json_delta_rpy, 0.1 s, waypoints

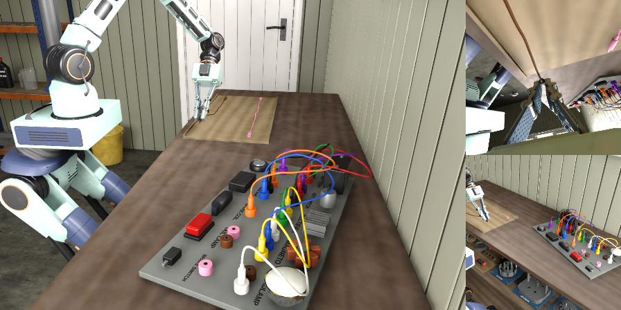R 383 144 77, -7 -67 -74, 100 -10 0, 10. Base. Camera 600 -1015 446, -8 91 -40, 100 9 0

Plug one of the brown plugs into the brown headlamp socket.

{"arm": {"position": {"x": -17.5, "y": -73.0, "z": 81.3}, "rotation": {"roll": 9.5, "pitch": -0.4, "yaw": -11.0}, "grip": 0.00}, "base": {"forward": 0.8, "left": -1.1, "turn_left": 0.0}}
